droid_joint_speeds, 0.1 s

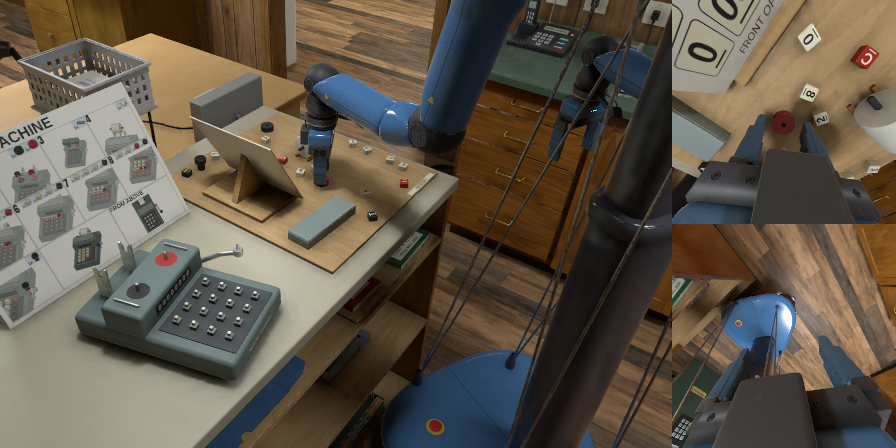R joints -1 -37 131 0 -94 1, 210 -214 946, 0 0 -100, 0 -100 0, 94. L joints 12 5 85 0 -91 46, 459 294 878, 0 0 -100, 84 -54 0, 50. Torso joints 830. Base. Camera -570 818 1636, 69 -38 -62, -46 -89 3

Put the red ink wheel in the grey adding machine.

[-0.01, 0.00, 0.00, 0.00, 0.00, 0.01, 0.00, 0.00, 0.01, -0.12, 0.00, 0.11, 0.00, 0.47, 0.000, 0.000, 0.000, 0.00]
